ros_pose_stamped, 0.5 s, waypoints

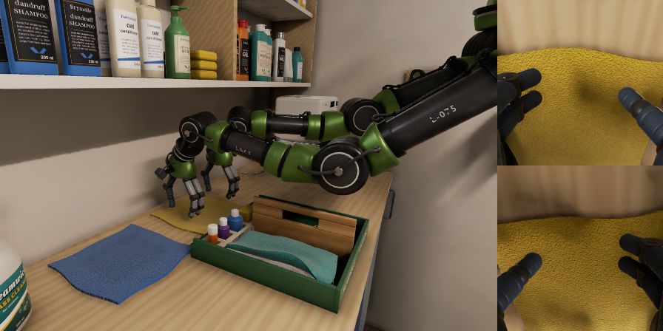R 771 55 49, 0 0 -100, -100 9 0, 72, tips 0 -45 146, 12 44 147, -12 44 147. L 786 218 51, 0 0 -100, 99 -16 0, 72, tips 0 45 145, 12 -44 147, -12 -44 147. Base. Camera 292 810 386, 43 -86 -27, -89 -45 2
right_pose: {position: {x: 0.7707, y: 0.0554, z: 0.0494}, orientation: {x: 0.674, y: -0.739, z: 0.001, w: 0.001}}
right_gripper: {position: 0.0719}
right_thumb: {thumb_x: 0.0000, thumb_y: -0.0451, thumb_z: 0.1456}
right_index: {index_x: 0.0115, index_y: 0.0441, index_z: 0.1469}
right_middle: {middle_x: -0.0115, middle_y: 0.0436, middle_z: 0.1467}
left_pose: {position: {x: 0.7860, y: 0.2184, z: 0.0509}, orientation: {x: -0.761, y: -0.649, z: 0.001, w: 0.001}}
left_gripper: {position: 0.0716}
left_thumb: {thumb_x: 0.0000, thumb_y: 0.0450, thumb_z: 0.1455}
left_index: {index_x: 0.0115, index_y: -0.0436, index_z: 0.1466}
left_middle: {middle_x: -0.0115, middle_y: -0.0438, middle_z: 0.1471}
base: {forward: 0.0000, left: 0.0000, turn_left: 0.000}

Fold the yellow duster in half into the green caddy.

right_pose: {position: {x: 0.7699, y: 0.0537, z: 0.0203}, orientation: {x: 0.674, y: -0.739, z: 0.001, w: 0.001}}
right_gripper: {position: 0.0720}
right_thumb: {thumb_x: 0.0000, thumb_y: -0.0454, thumb_z: 0.1456}
right_index: {index_x: 0.0115, index_y: 0.0444, index_z: 0.1470}
right_middle: {middle_x: -0.0115, middle_y: 0.0435, middle_z: 0.1467}
left_pose: {position: {x: 0.7849, y: 0.2177, z: 0.0209}, orientation: {x: -0.761, y: -0.649, z: 0.001, w: 0.002}}
left_gripper: {position: 0.0720}
left_thumb: {thumb_x: 0.0000, thumb_y: 0.0453, thumb_z: 0.1455}
left_index: {index_x: 0.0115, index_y: -0.0439, index_z: 0.1466}
left_middle: {middle_x: -0.0115, middle_y: -0.0441, middle_z: 0.1471}
base: {forward: -0.0002, left: -0.0003, turn_left: -0.001}
